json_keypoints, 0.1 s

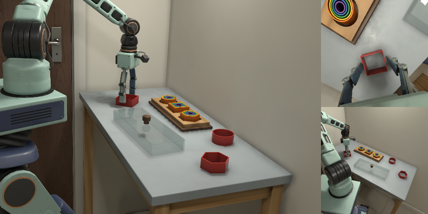R 528 157 38, 0 0 -100, -88 -48 0, 86. Base. Camera -462 -1088 522, 65 69 -31, 74 -67 6
{"arm": {"points": [528.1, 157.0, 157.7, 575.1, 182.0, 37.8, 481.8, 131.2, 37.7]}, "base": [0.0, 0.0, 0.000]}

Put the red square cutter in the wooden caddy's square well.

{"arm": {"points": [528.0, 157.1, 157.2, 568.0, 178.2, 37.3, 488.8, 135.2, 37.2]}, "base": [-0.2, -0.2, 0.000]}
